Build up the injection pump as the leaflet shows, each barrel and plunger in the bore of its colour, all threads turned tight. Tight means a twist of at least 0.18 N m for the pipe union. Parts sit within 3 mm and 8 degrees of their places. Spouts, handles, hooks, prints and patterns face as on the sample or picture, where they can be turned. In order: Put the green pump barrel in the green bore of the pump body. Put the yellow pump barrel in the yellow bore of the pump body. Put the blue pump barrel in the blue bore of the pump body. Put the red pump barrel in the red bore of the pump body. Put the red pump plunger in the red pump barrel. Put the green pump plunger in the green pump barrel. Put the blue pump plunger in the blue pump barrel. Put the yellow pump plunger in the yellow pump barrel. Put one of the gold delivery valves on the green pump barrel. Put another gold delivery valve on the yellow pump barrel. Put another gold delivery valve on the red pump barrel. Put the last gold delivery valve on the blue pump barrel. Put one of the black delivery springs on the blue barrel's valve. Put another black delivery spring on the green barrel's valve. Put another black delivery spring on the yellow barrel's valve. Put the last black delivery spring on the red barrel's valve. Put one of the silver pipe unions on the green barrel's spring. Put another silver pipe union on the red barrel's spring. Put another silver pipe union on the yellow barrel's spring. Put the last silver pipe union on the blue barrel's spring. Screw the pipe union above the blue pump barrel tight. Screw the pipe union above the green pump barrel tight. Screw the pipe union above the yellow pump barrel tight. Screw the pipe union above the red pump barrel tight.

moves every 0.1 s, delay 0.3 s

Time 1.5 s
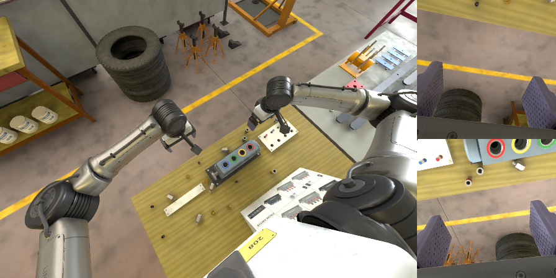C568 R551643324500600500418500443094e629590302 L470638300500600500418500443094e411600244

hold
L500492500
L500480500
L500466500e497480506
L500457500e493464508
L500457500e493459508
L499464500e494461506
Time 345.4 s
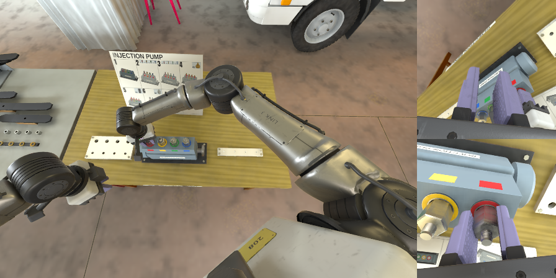C568 R431657307500600501405501468026e508585316 L417622257500600500445500583020e373556191

R500500501500523501500
R500500500499513500500
hold
hold
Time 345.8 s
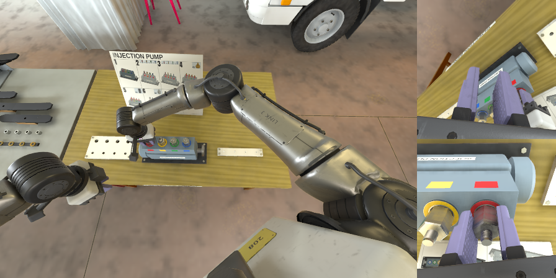C568 R431657307500600501401500488026e508584316 L417622257500600500445500583020e373556191

R500500500500507500512
hold
hold
hold
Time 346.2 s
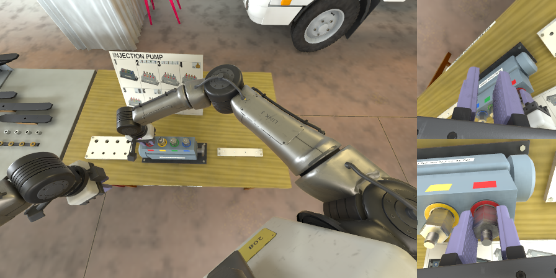C568 R431657307500600500400500491026e508584316 L417622257500600500445500583020e373556191

hold
hold
hold
R500482500
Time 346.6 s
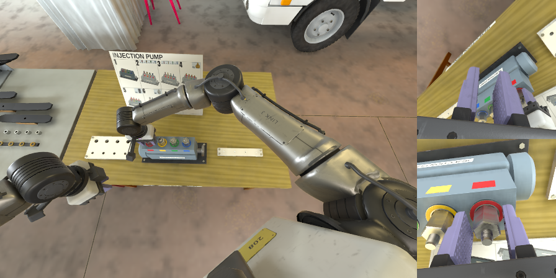C568 R431657307500600501400500495038e508584316 L417622257500600500445500583020e373556191

R501464500500499500500
R507455497500493500500e510471511
R515460493500487500500e515471513
R522464489500484500500
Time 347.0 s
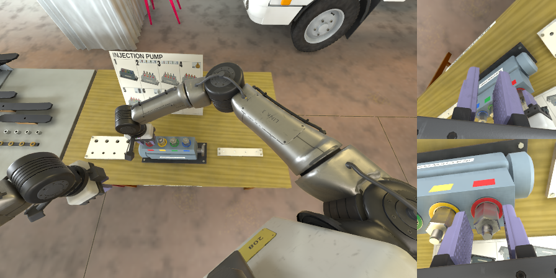C568 R431652307500600500400500496038e509583317 L417622257500600500445500583020e373556191

R526468487500484500500
R524474488500484500500
R520481490500484499500
R511490494499490499500
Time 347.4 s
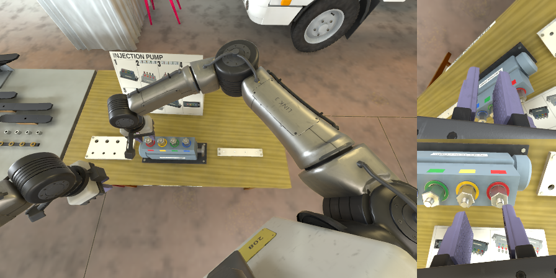C568 R438636304500600501402500479038e514572322 L417622257500600500445500583020e373556191

R504496498499496500500
hold
hold
hold
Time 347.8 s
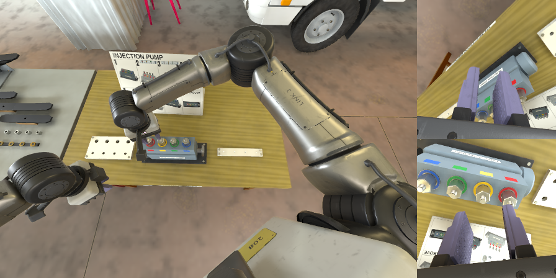C568 R445629300500600500407500462038e521567325 L417622257500600500445500583020e373556191

hold
hold
hold
hold
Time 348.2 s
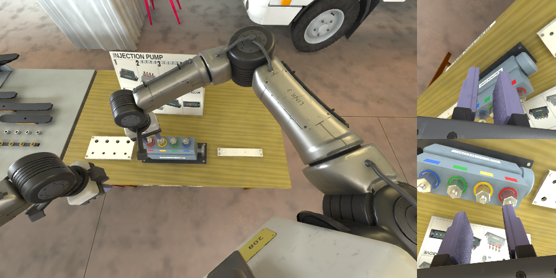C568 R445629300499600500408500462038e521567325 L417622257500600500445500583020e373556191

hold
hold
hold
hold
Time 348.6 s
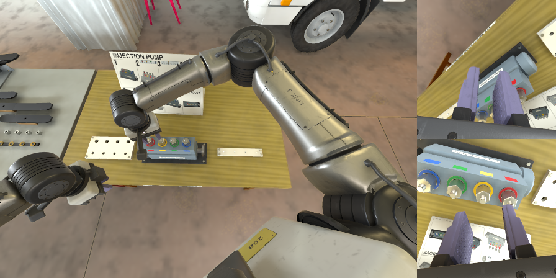C568 R445629300500600500408500462038e521567325 L417622257500600500445500583020e373556191

done
